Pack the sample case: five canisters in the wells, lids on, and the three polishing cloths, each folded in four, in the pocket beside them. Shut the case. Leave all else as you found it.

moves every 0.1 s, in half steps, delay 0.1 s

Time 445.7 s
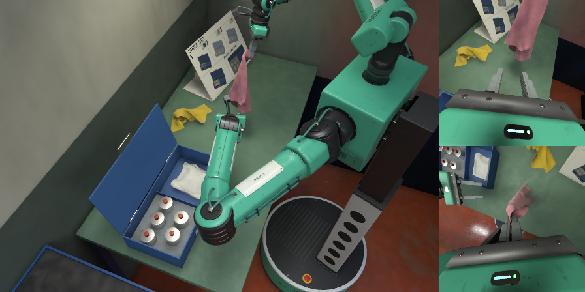C551 R530708531482596477491522597002e624642584 L512747490507558581600501491038e499705353

R506504498498534494500 L509504516504494499500e487504519
R506504498499534496500 L509502516504494499500e488510518
R504506499499534496500 L509504513503494500500
R506504501501534494500 L509504516503494500500
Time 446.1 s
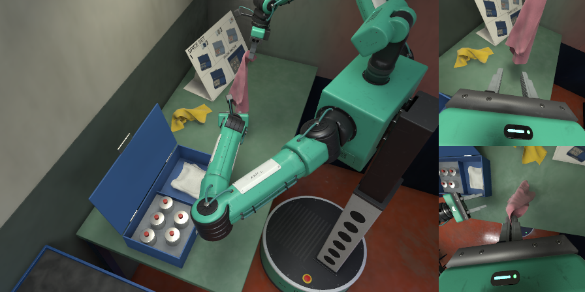C551 R530710530480596481517523596002e624637581 L513748493503555583600500496038e497707356

R506506501500534493500 L509502516503492500500
R504506499498534494500 L512504516503492500500
R504504499499534496500 L509504516503494500500
R504504499499536496500 L509502516503494500500
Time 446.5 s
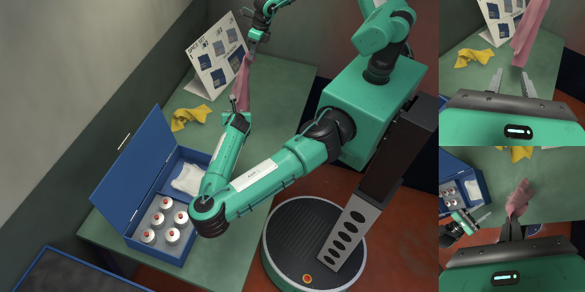C551 R530711530480597485542522588002e624633577 L515750497498553585600501501038e494710360

R506504501499534496500e495478472 L509502516503492500500
R507506500499534496500 L510504515503492500500
R506504498501534494500 L509504516503494500500
R504504499499530496500 L508502514503494500500
